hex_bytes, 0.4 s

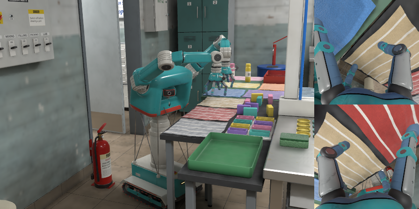R 331 423 1959, -1 100 1, -92 -1 40, 92, tips 0 -53 123, 92 0 112, 0 52 123, -92 0 112. L 428 420 2177, 0 100 1, 91 0 -41, 66, tips 0 40 123, 96 0 109, 0 -40 123, -96 0 109. Base. Camera 509, -1 24 97, 100 3 0

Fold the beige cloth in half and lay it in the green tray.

7A17EB8AB8008008006318008388018008008008007B27FF8008008007CC8128B28008008007D780080D7F48008008008007F2801800800800800800800
